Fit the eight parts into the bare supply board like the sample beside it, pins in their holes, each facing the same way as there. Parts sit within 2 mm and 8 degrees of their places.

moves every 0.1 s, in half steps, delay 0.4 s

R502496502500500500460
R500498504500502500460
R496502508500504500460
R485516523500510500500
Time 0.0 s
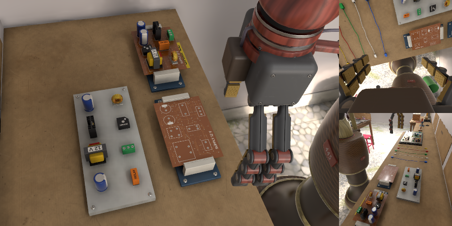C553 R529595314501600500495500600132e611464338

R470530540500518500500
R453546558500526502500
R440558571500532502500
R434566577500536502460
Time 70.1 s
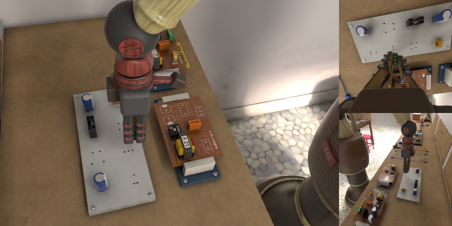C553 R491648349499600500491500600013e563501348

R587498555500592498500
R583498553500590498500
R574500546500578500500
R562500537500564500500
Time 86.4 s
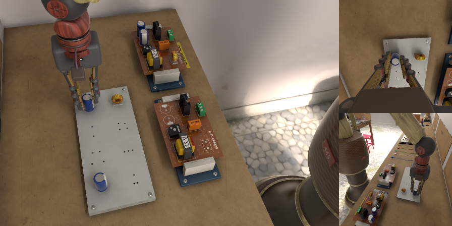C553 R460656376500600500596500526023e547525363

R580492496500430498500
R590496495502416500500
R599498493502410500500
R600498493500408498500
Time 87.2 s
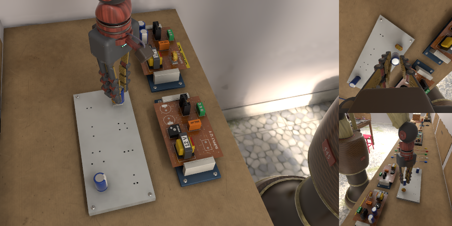C553 R482645374498600501556500583023e561504362

R544504498500460498500
R522506499500480498500
R508506498
R504504500500498500500
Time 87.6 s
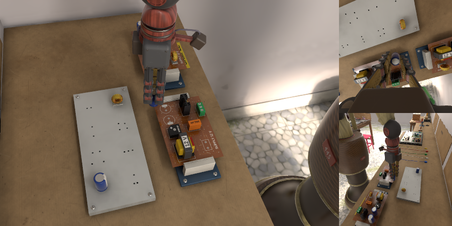C553 R501645373499600501495499600023e570495361

R502500500
hold
hold
R502498500
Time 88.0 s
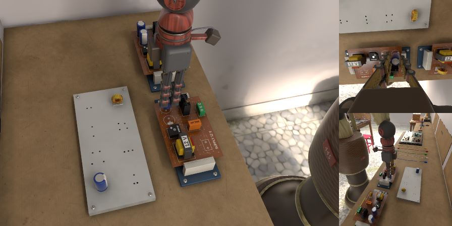C553 R507647373500600500475500597023e572494362

R500502500
R500504500
R500506500
R502506500
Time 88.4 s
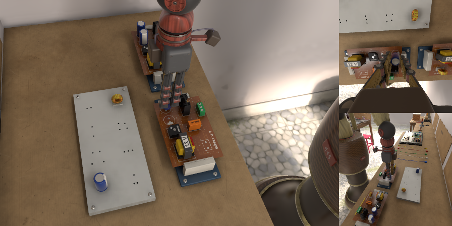C553 R507647373500600500475500597023e572494362

R502506500
R502504500
hold
R502498500
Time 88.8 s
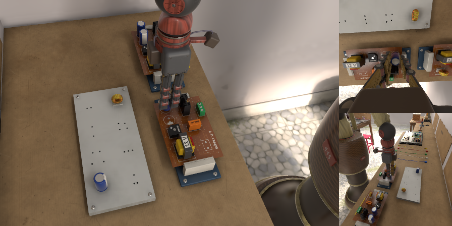C553 R507649373500600500475500597023e571495362

hold
hold
R502498500500500500510
R502498500500500500507
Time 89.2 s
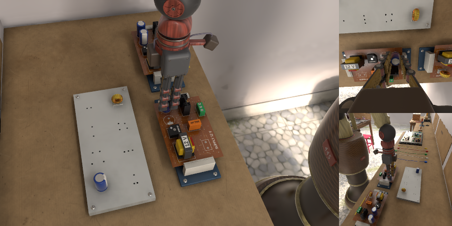C553 R507650373500600500475500597023e571496362

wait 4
R502490500
R502480500
R502468500
R502458500
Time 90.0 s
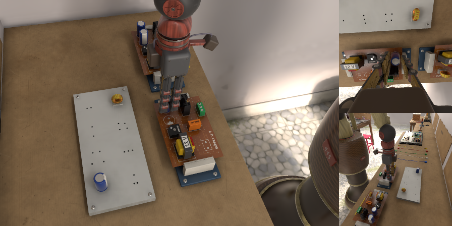C553 R507650373500600500475500597030e571496362

R490462503
R468480508
R437494515500500500496
R409498521
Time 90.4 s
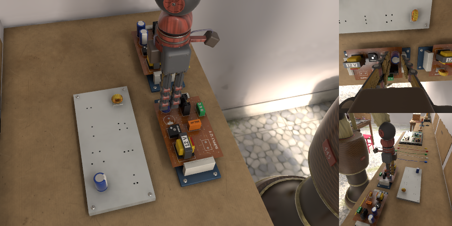C553 R507647373500600500475500597030e572494362

R397496524
R403498525
R427512518
R459534510
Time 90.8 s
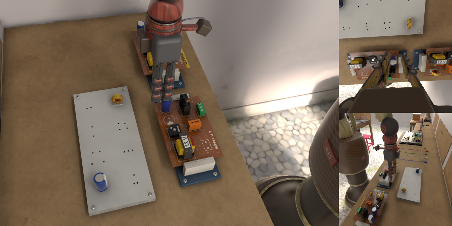C553 R500642375500600500475500597030e570495362

R484544505
R498536502
R502518500
R504504498
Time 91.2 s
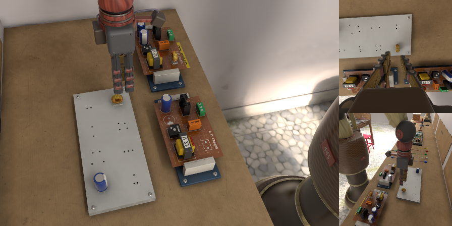C553 R479644380501600500475500597026e559505365

hold
hold
hold
hold
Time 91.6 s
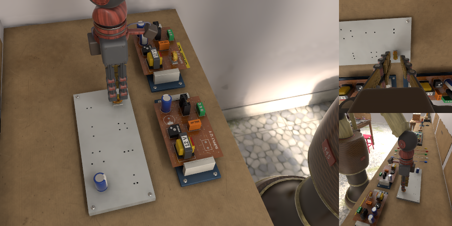C553 R477652381500600500475500597026e556512366

hold
R500498498
hold
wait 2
R502506500
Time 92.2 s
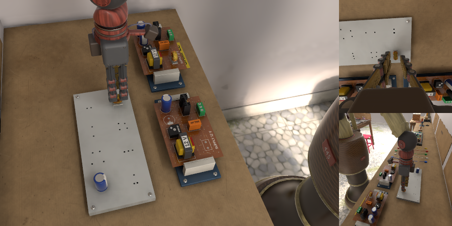C553 R477652380500600500475500597026e556512365

R502516500
R502524500
R502524500500500500482
R502516500
R502508500
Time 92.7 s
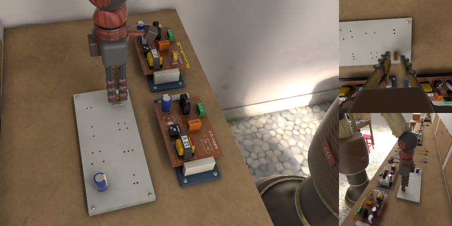C553 R477653380500600500475500597026e555512365

hold
hold
hold
hold
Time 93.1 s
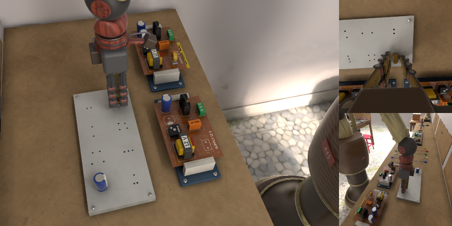C553 R477658380500600500475500597026e554516366

hold
hold
R502488498
R504474498
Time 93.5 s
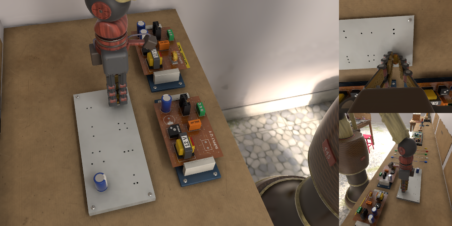C553 R477659380500600500475500597014e553516366

R508446496500504500500
R519426491500512500500
R539428476500532500500
R566446459500552500500
R589472445500572500500
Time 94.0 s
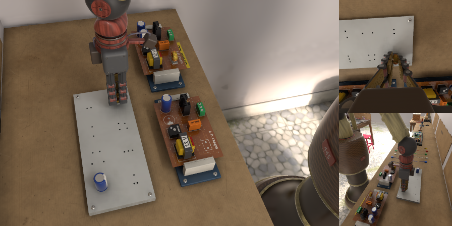C553 R477657380500600500475500597013e554515366

R604488435498584498500
R612498434498590498500
R612500434498592500500
R612500434498594500500
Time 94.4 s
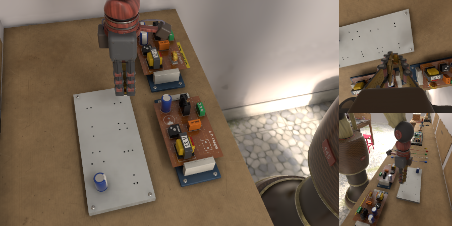C553 R485644376499600501497499600013e563501362

R608500436496592500500
R595500443496580498500
R576504456498564498500
R548520473498540498500
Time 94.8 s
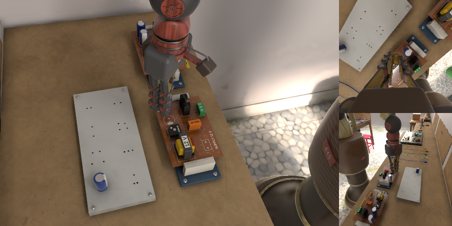C553 R508642362499600501559500581013e575490355

R525534487498520498500
R508534498498508500500
R502522502
R502508502
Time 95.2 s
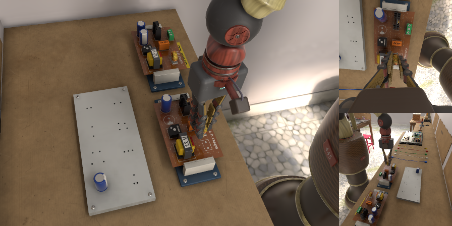C553 R528643349499600501594500535013e585484349

hold
R502496500500500500500
hold
hold
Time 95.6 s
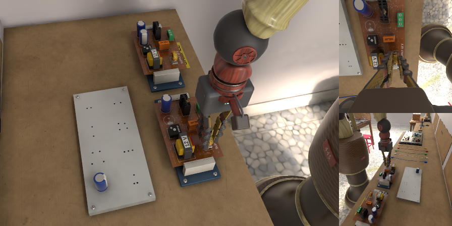C553 R531650348500600500597500526013e582488348

R502498502
R504500504
R504502504
R502506502
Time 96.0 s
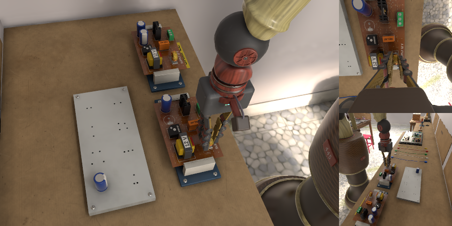C553 R531650348500600500597500526013e582488348

R502508500
R502508500
hold
hold
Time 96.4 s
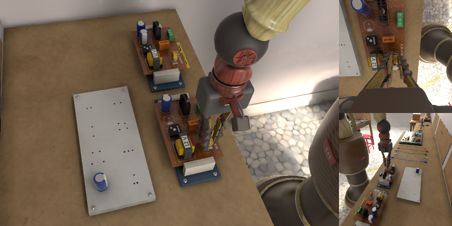C553 R531651348500600500597500526013e581488348

hold
R502498500500498500510
R502498500500498500507
hold
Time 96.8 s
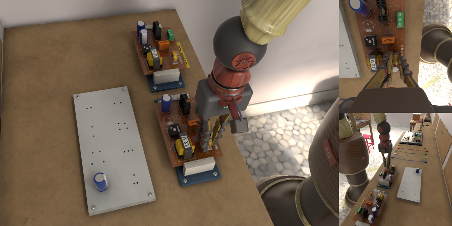C553 R531653348500600500597500526013e580490348

hold
R504498500
hold
R502492502
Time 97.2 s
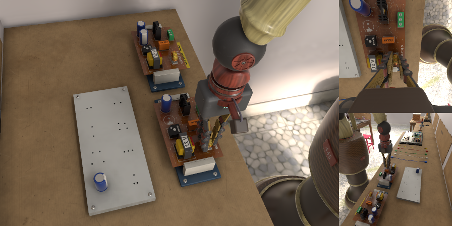C553 R531653348500600501596500526014e580490348

R502480502
R502464500
R502446500
R490448497500494500500
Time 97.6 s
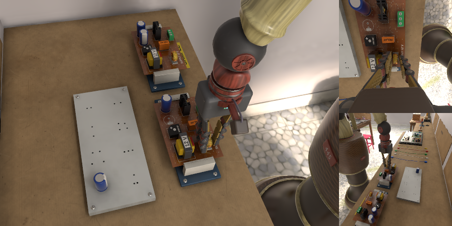C553 R531653348500600501596500526020e580490348

R478466491500482500500
R453486481500462500517
R426494470500442500500
R408496463500428498500
